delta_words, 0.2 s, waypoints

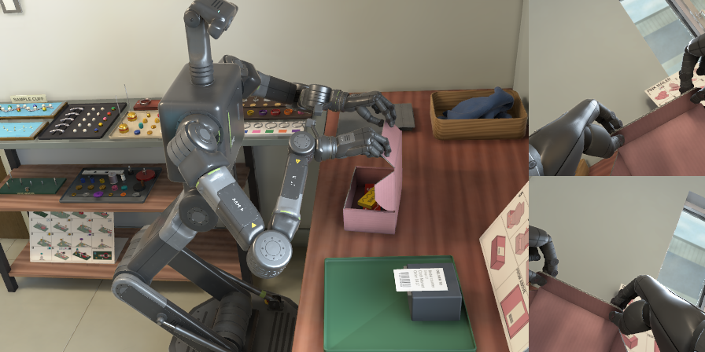R 229 840 1432, 74 65 16, 67 -72 -17, 0, tips 15 40 124, 24 51 126, 6 51 125, -10 42 56, -22 42 51. L 269 840 1586, 64 68 -36, -67 73 17, 0, tips 15 -41 124, 24 -52 125, 4 -53 124, -10 -42 56, -22 -42 51. Base. Camera 1083, -5 52 85, 99 10 0

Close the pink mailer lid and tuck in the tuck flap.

R down 1 tipleft 1t504533483i494479489m498484490r500499501l501500500 L left 1 tipleft 1t505467482i495519490m501515491r500500500l501501501 B500500500
